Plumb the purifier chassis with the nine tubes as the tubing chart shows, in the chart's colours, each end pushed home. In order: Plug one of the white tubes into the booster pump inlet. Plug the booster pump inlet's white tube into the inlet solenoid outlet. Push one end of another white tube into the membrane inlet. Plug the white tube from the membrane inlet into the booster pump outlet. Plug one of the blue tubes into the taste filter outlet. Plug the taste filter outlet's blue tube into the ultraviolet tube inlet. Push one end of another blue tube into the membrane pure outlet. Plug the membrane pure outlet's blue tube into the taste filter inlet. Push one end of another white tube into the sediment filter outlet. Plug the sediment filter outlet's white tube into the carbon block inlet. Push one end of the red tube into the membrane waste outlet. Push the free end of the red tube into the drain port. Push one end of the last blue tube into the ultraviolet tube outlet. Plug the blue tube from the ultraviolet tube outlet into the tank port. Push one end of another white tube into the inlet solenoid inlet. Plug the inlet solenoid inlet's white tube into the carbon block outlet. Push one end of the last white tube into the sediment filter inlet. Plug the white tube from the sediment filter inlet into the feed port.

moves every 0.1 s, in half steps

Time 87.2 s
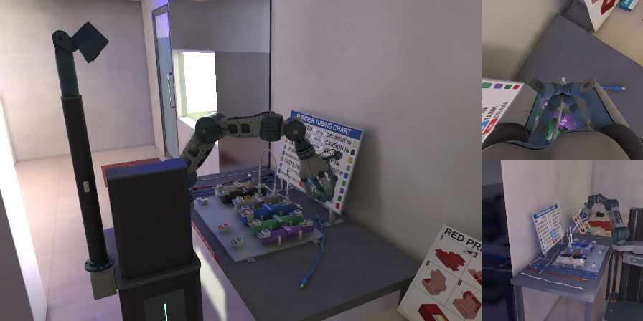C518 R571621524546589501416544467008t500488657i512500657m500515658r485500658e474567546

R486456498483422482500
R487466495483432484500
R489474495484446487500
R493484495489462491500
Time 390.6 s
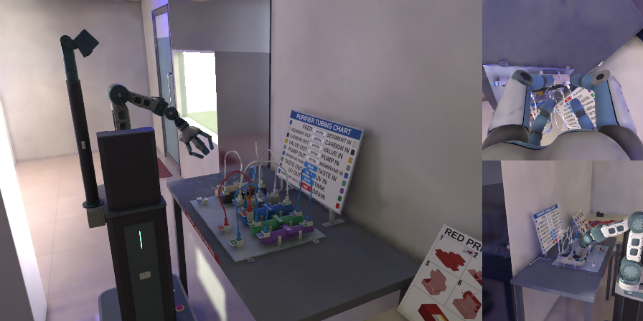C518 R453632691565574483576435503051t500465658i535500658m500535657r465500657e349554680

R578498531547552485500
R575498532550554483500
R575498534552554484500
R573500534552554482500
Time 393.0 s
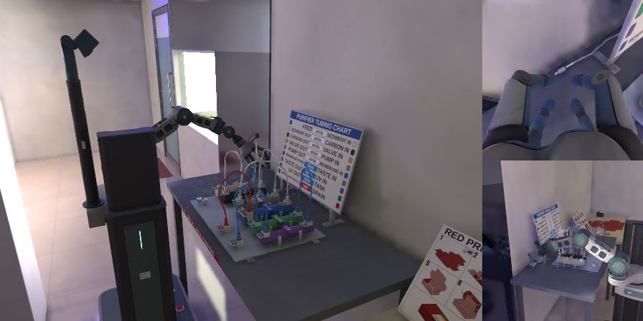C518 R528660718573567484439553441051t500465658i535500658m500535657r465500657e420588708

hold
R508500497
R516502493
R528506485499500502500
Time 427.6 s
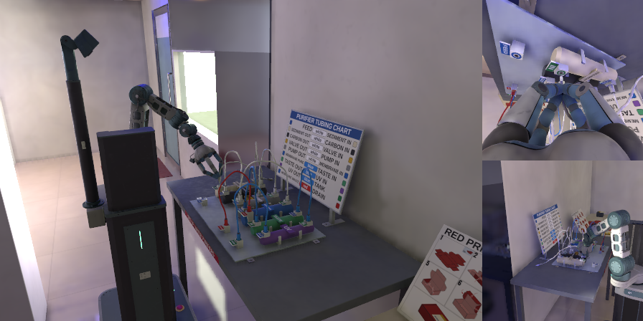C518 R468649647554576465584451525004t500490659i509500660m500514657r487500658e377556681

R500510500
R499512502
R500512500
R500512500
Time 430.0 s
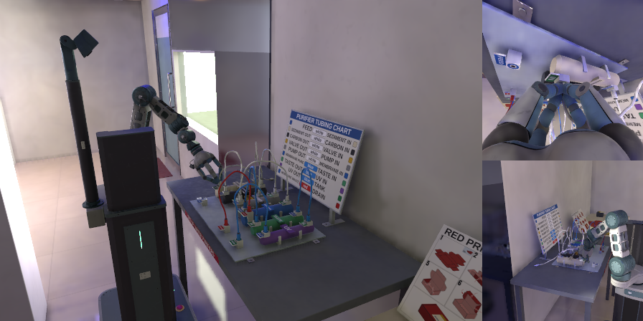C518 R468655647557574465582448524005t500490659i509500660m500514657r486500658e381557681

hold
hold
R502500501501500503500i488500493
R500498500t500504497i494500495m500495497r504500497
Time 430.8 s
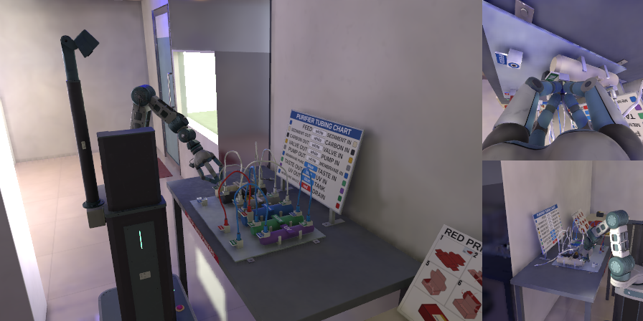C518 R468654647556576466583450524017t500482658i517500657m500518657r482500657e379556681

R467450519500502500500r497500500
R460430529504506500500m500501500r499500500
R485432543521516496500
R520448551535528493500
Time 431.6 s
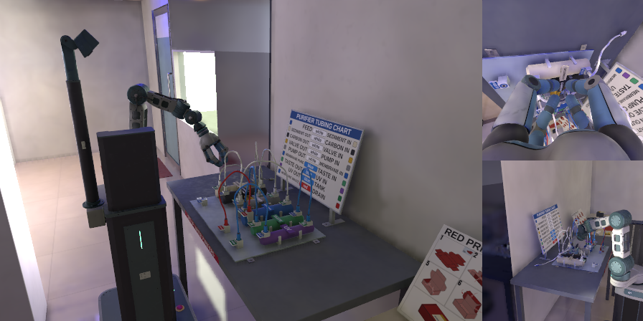C518 R475638665551584481579445471023t500479657i521500658m500521657r479500657e376555682

R575510543555550498500
R573510542556550501500
R573512542554552505500
R572512542552552506500
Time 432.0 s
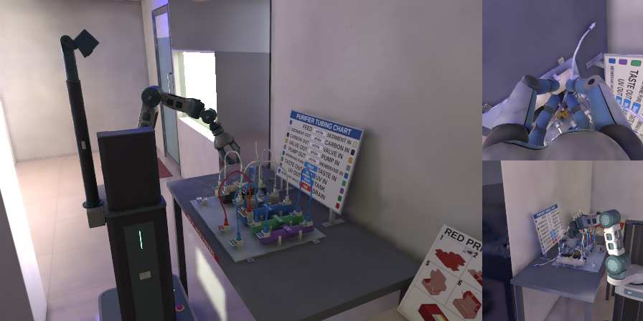C518 R491641675545589496558467426023t500479657i521500658m500521657r479500657e394558680

R574516541550552509500
R574520541549552511500
R575524543548552515500
R576528546545552516500
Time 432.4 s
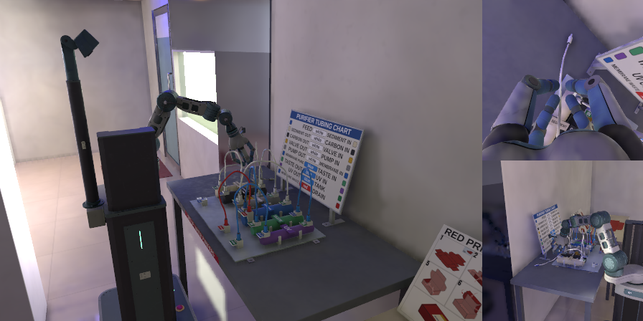C518 R507645685538592512525502403023t500479657i521500658m500521657r479500657e413564677

R579538545541548516500
R577548544535540514500
R562552538526530510500
R545552529517518507500
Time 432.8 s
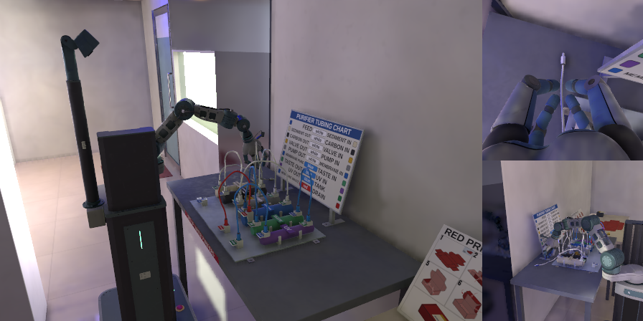C518 R522654694533592523493527404023t500479657i521500658m500521657r479500657e432574674

R527540519509508504500
R514528508
R505514504
hold
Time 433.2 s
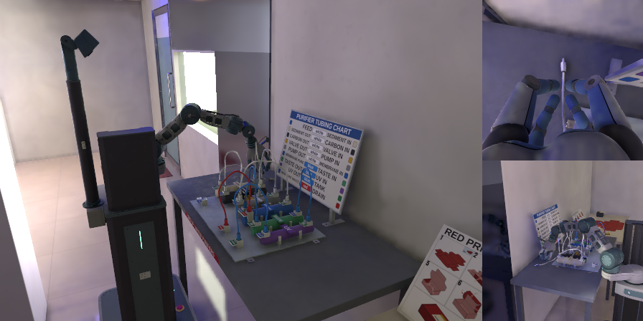C518 R526661697532591525489530405023t500479657i521500658m500521657r479500657e438579674

R500500500501500498500
hold
hold
R506504502
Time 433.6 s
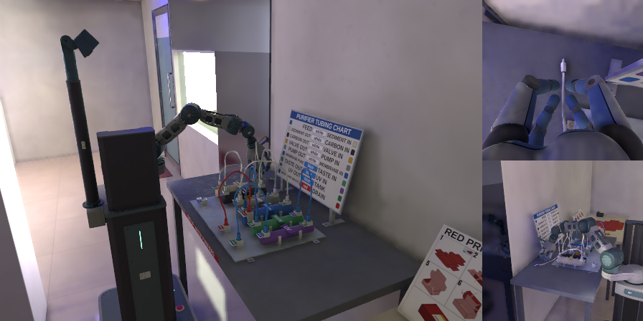C518 R526661697532591526489531405023t500479657i521500658m500521657r479500657e437579674

R510510506501500498500
R518518509502500494500
R524524514506498490500
R529530518508496486500
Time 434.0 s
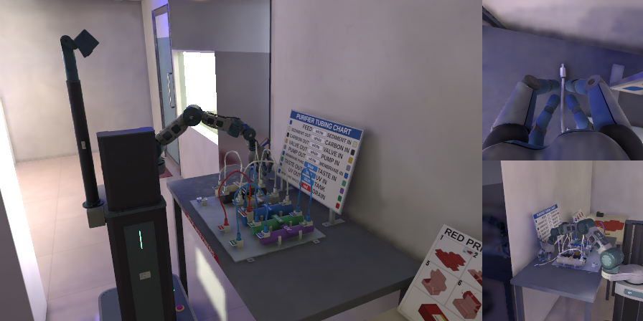C518 R529664699536589528491533406023t500479657i521500658m500521657r479500657e440582674

R531532519509496484500
R529532520505498487500
R522534515
R513532510501500498500
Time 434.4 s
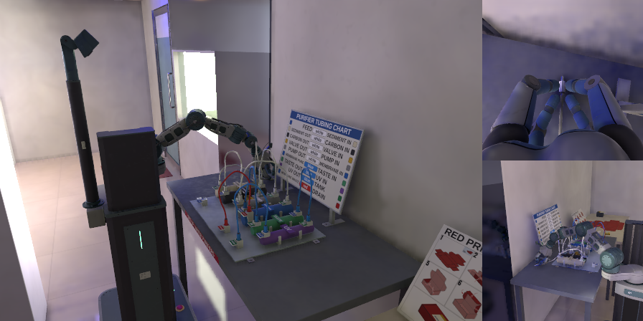C518 R536671703542585532495537407023t500479657i521500658m500521657r479500657e444587675

R505526504
R500518500
R498512499
hold
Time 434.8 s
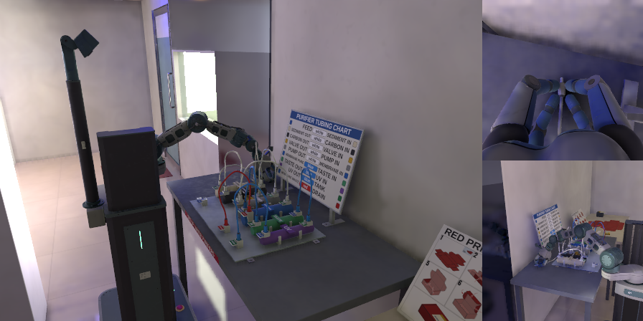C518 R536676704542585532496537407022t500479657i521500658m500520657r480500657e445589675

hold
Rt500503500i496500500m500498501r502500501
R499504502t500505500i495500500m500496501r504500501
Ri495500500
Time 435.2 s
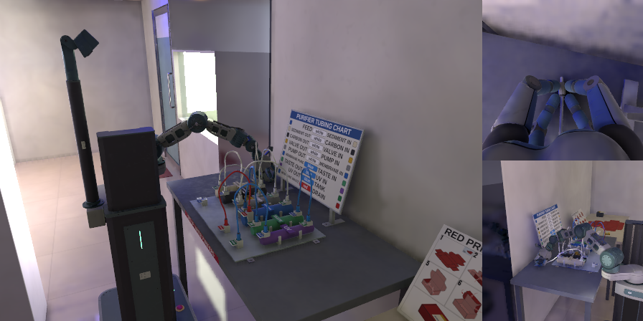C518 R536676703542585532495537407018t500481657i518500658m500518657r482500657e445589675

R499504502t500505500i495500500m500496500r504500500
Rt500501499i497500499m500498499r502500499
Rt500507497i489500495m500489495r511500495
Rt500509495i486500492m500485492r515500492
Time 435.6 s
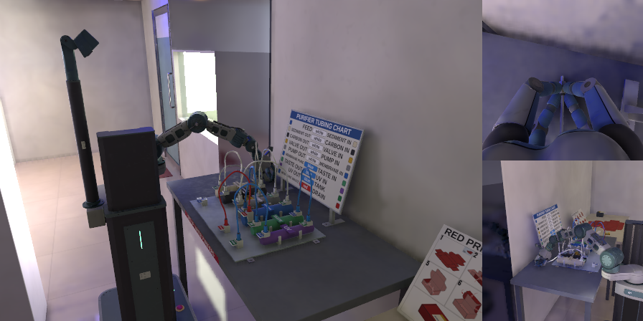C518 R536676704542585532495537407010t500486656i513500657m500515657r485500657e445589675

R500502500t500504499i493500497m500492497r508500497
Rm500493497r507500497
R500502500
R500504500t500502499
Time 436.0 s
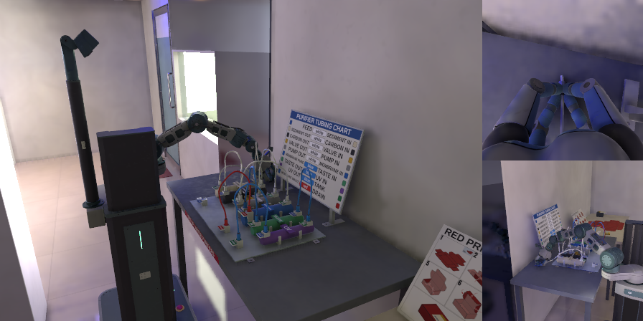C518 R536676704542585532496537407007t500488656i512500656m500515657r486500657e445590675

hold
R500506500
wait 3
R496492499
R489474496
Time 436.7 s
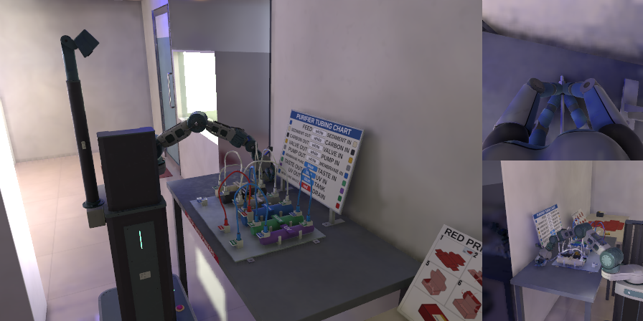C518 R536675703542585532495537407008t500488656i512500656m500515657r486500657e445589675

R467448485498498499500
R442432472496496499500
R422430462489492496500
R409436457479486494500
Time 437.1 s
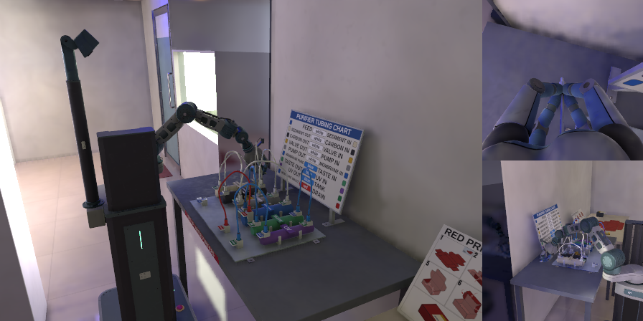C518 R523661697543585529501532405007t500488656i511500656m500515657r486500657e433577674

R401444456468478494500
R401450456462472493500
R404456455457470494500
R407460454452466496500
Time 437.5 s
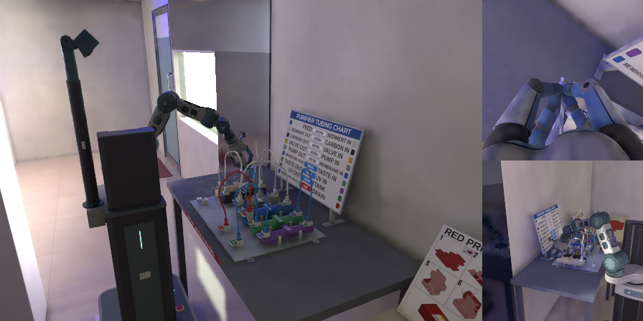C518 R502651687545588514522504403007t500488656i511500656m500515657r486500657e410564678

R407462454449464497500
R408464454448464501500
R410466455447462504500
R413468454446462506500
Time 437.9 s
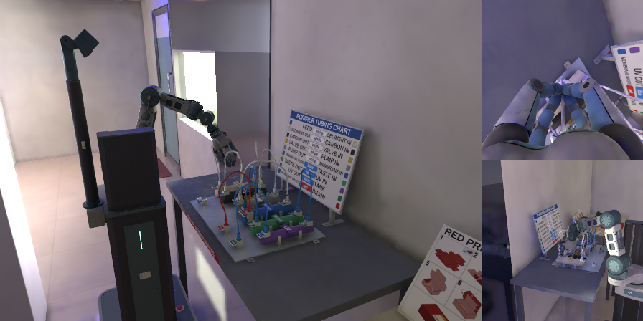C518 R482644677544589493548470418007t500489656i511500656m500515657r486500657e390558682

R414470452447462509500
R412470450445462513500
R414470446446464515500
R418470441449466518500
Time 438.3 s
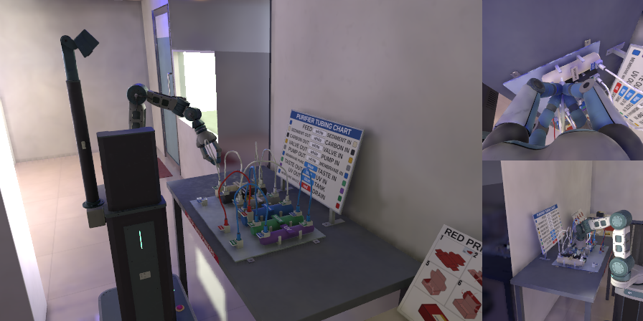C518 R464637665542586471570449450007t500489656i511500656m500515657r486500657e372555683

R427470430451468519500
R439476417455470521500
R456500405459474520500
R475528397464478520500
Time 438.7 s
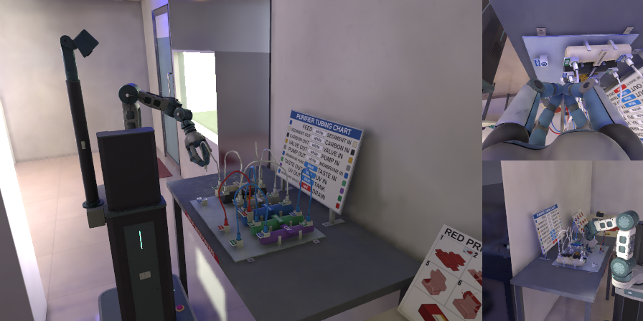C518 R452635646539580454585449484007t500489656i511500656m500515657r486500657e363555683

R489558405472484517500
R497576421480488511500
R500580446489494506500
R500574468
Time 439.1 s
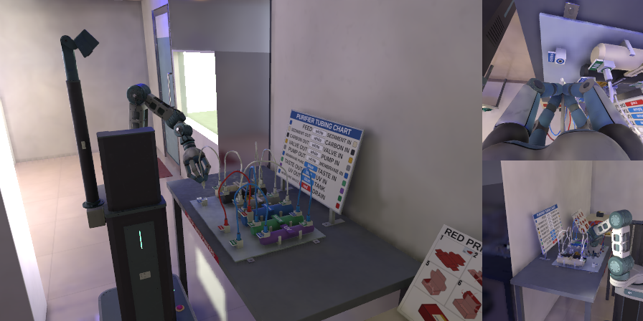C518 R452651632536577448589455496007t500488656i511500656m500515657r486500657e374555681

R502554486
R500532494
R500514500
hold
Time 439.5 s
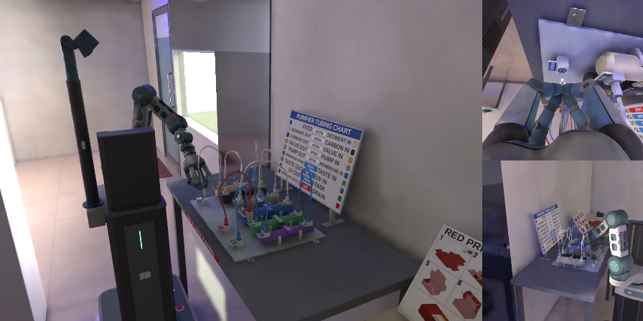C518 R452657630536577447589455496007t500488656i511500656m500514657r486500657e381556680

R500500500
hold
R500500500501500503500
R500502500508500507500
R501506498514500514500
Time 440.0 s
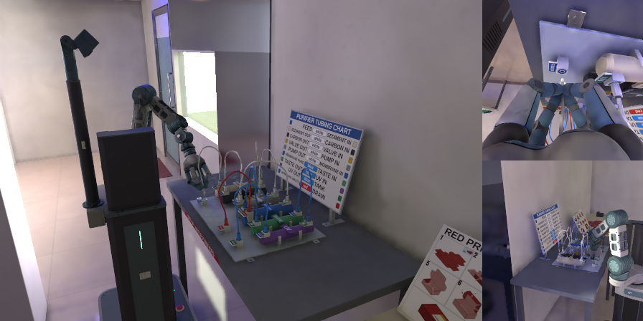C518 R452657631535579449590457495007t500488656i511500656m500514657r486500657e381556680

R501508496516500515500
R501510498514500514500
R500510500508500507500
R500510500
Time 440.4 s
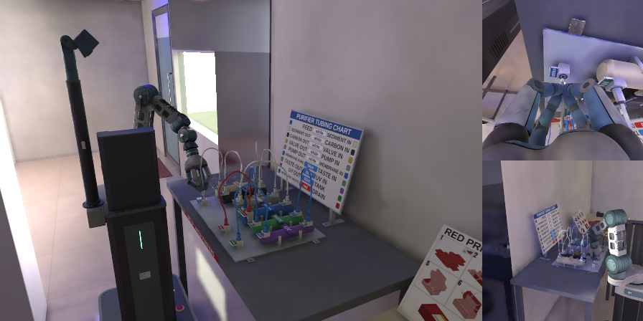C518 R452659630527586457594466491007t500488656i511500656m500515657r486500657e384556678

R500510500
R500512500
R500512500
R500512500
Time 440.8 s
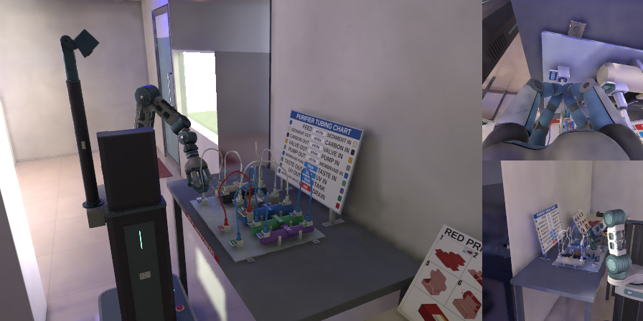C518 R452661630527586457594466491007t500488656i511500656m500514657r486500657e386556678

R498512499502500501500r507500497
R500500500500500500500
hold
hold
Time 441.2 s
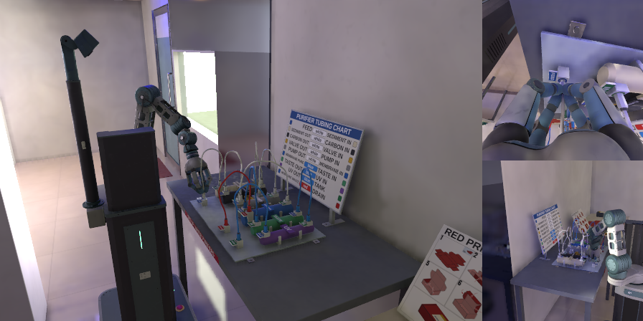C518 R452662630528586456593465491007t500488656i511500656m500515657r486500657e386557678

hold
hold
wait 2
R498498499501500503500
hold
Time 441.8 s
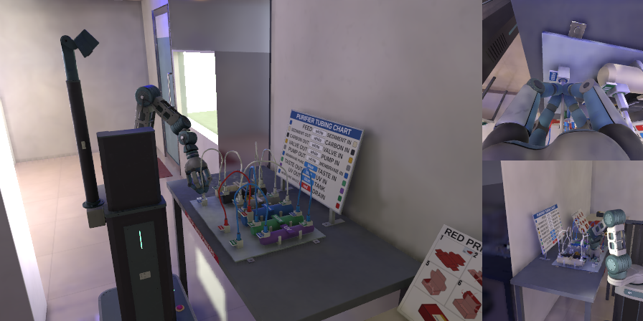C518 R451662630527586457594467491007t500488656i511500656m500515657r486500657e386557678

Rm500492496
R499500502
hold
hold
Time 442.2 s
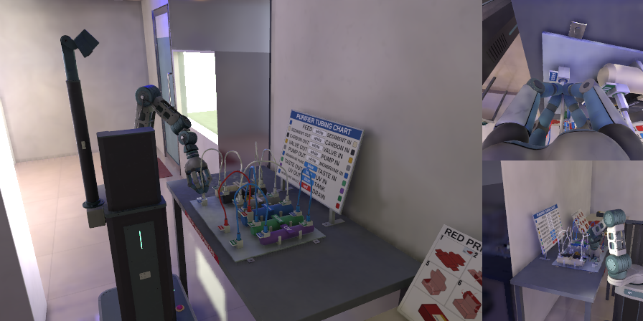C518 R451662630527586457594466491007t500488656i511500656m500515657r486500657e386557677

hold
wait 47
R500502500
R500508500
R500512500
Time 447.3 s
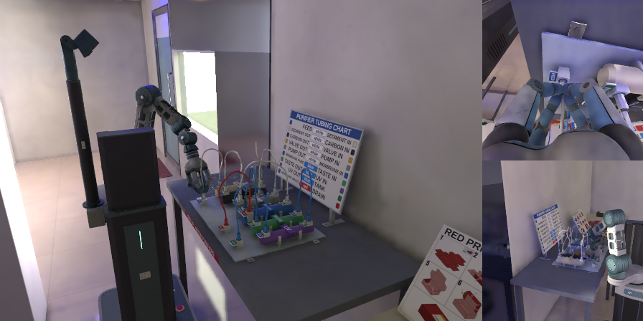C518 R452662630527586457594466491007t500488656i510500656m500515657r486500657e386557677

R499516502
R497520501
R497524501
R497526501
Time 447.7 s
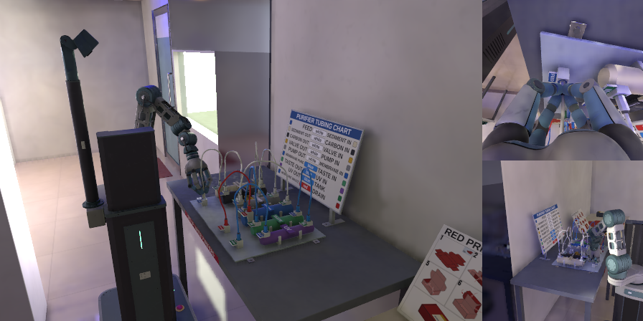C518 R452663630528585456593465491007t500488656i510500656m500515657r486500657e387557677

hold
hold
hold
hold
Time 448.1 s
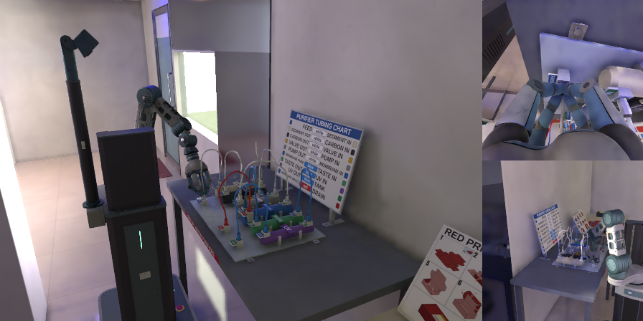C518 R452664630528585456593465491007t500488656i511500656m500515657r486500657e388557677

hold
R500500500502500501500t500500499i497500498m500493497r506500497
R501498498t500494501i505500500m500501499r498500499
R501498498501500503500t500486501i515500501m500510500r489500500
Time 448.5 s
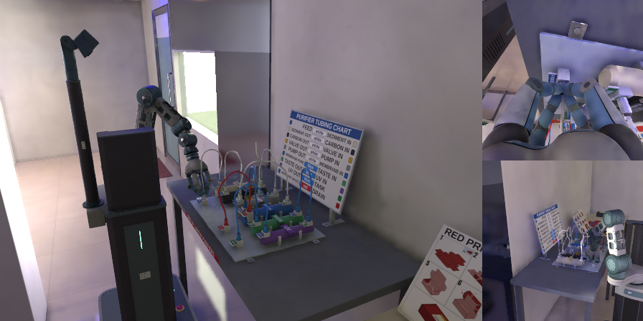C518 R452664630527586456593466491012t500485656i512500656m500516657r485500656e388557677

R499496502t500483502i518500502m500514500r485500501
R498488506m500514500r486500501
R494476510m500508501r492500501
R487452521m500503500
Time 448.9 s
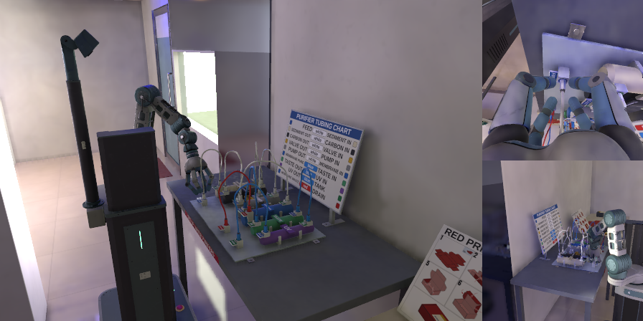C518 R451660631527586457594466491040t500470658i529500658m500530657r471500657e385556678

R482428529
R478410532
R482400529
R487394521
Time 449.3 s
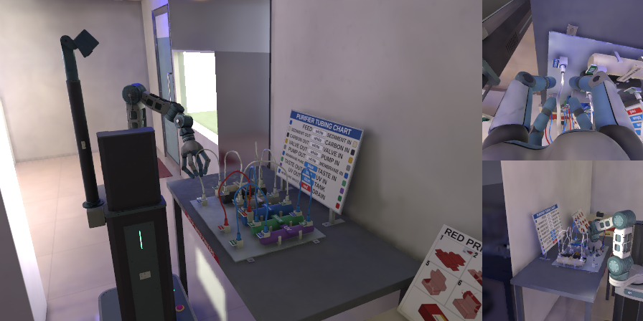C518 R447640638527586457594466491040t500470658i529500658m500529657r471500658e369555682

R494392510
R498392506
R499396502
R500410500
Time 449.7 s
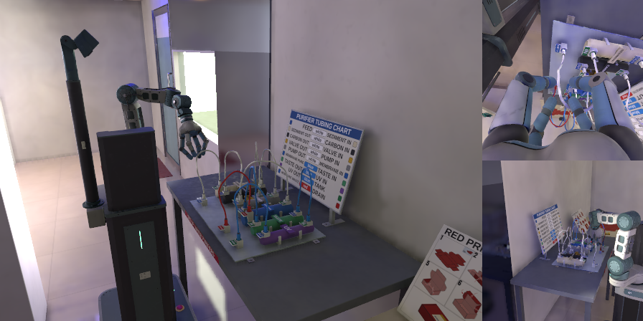C518 R446617639527586457594466492040t500470658i529500658m500529657r471500658e362555682

R500430500500500500500
R502452501
R500470500
hold
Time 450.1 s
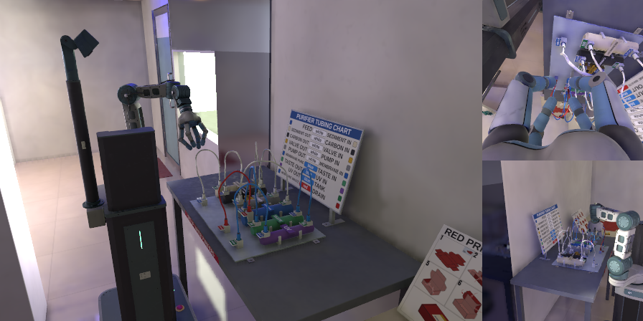C518 R446608639528586457594466492040t500470658i529500658m500529657r471500658e363555682

hold
hold
hold
R500498500
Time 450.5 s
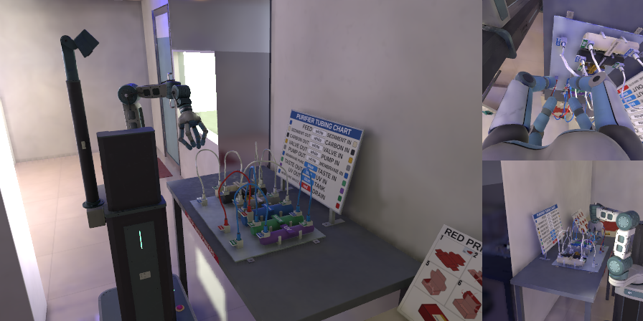C518 R446608639527586457594466491040t500470658i529500658m500529657r471500658e363555682

hold
R500500500
hold
R499496502
R496488505502498501500
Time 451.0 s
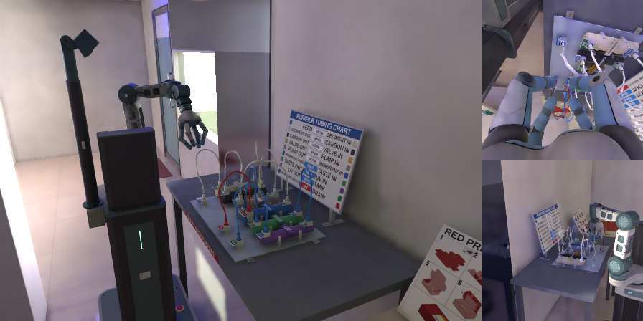C518 R446607639527586457594466492040t500470658i529500658m500529657r471500658e363555682

R492476514502492501500
R489462528501478503500
R484452541501462503500
R482454551503448503500
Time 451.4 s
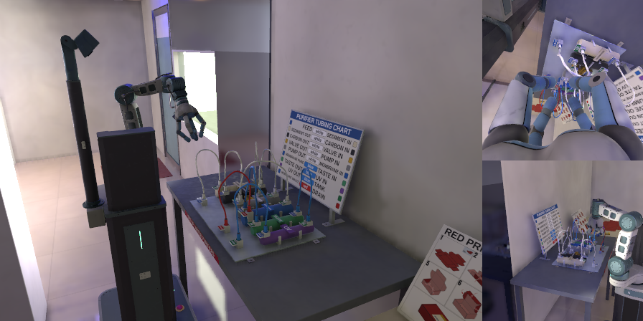C518 R443599647534587465594467511040t500470658i529500658m500529657r471500658e358555682

R481460557502442501500
R484466561501440498500
R484474561499448497500
R487480555499462497500
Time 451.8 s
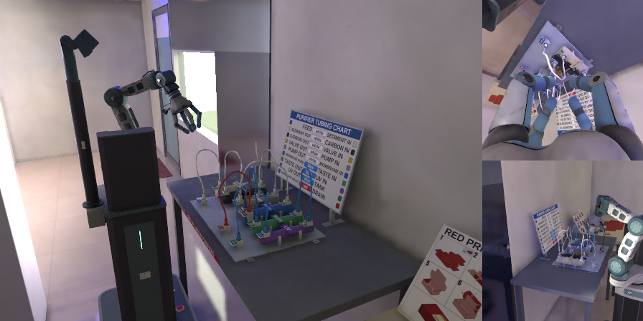C518 R440592660546586480582467547040t500470658i529500658m500529657r471500658e346558682

R491486548501476498500
R495490535501488498500
R496494520
hold
